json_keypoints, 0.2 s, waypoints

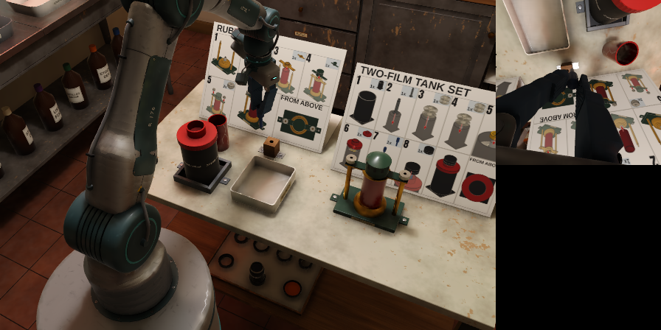R 597 22 181, 3 6 -100, 40 91 7, 18. Base. Camera -276 -473 945, 61 37 -70, 49 -87 -5
{"arm": {"points": [593.9, 14.3, 300.5, 589.7, 4.6, 179.5, 604.8, 39.2, 182.1]}, "base": [0.0, 0.0, 0.000]}

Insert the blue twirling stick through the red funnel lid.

{"arm": {"points": [563.8, 38.5, 332.4, 562.3, 37.3, 212.0, 567.4, 56.6, 213.4]}, "base": [0.2, -0.2, 0.000]}
